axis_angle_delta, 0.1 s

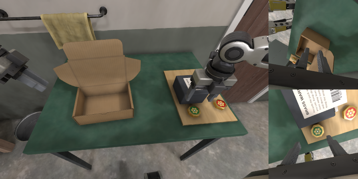R 348 -292 118, 0 1 -100, -18 -98 -1, 73. L 434 262 181, -11 -51 -85, 96 18 -23, 24. Base. Head -8 50. Camera 116 -11 486, 64 -9 -76, -14 -99 0

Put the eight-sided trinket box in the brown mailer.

right position: -0.5 -1.4 -2.2; rotation: -0.81 0.22 -0.54 0.6
left position: 0.5 0.0 1.4; rotation: -0.28 0.61 0.75 21.8
base: 0.0 0.0 0.0
